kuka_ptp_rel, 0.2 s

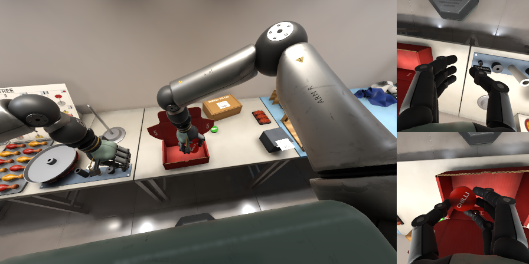R joints 107 3 -118 99 -72 14 91, 472 -37 120, 0 -20 -98, -3 98 -20, 44, tips 0 -31 145, 23 27 147, 0 31 146, -23 7 146. L joints 100 67 -102 127 -77 5 62, 413 275 150, 1 -16 -99, -3 99 -16, 24, tips 0 22 145, 23 -20 147, 0 -20 147, -23 -20 147. Torso joints 746. Base. Head -9 52. Camera 129 -8 666, 61 -9 -79, -15 -99 0

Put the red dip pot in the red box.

R: PTP_REL {A1 -3.55, A2 -1.65, A3 -1.67, A4 -2.75, A5 1.44, A6 -2.49, A7 -0.39}
R: GRIP(29.6)
L: PTP_REL {A1 0.01, A2 -0.12, A3 0.02, A4 0.04, A5 -0.03, A6 -0.01, A7 0.15}
L: GRIP(24.2)
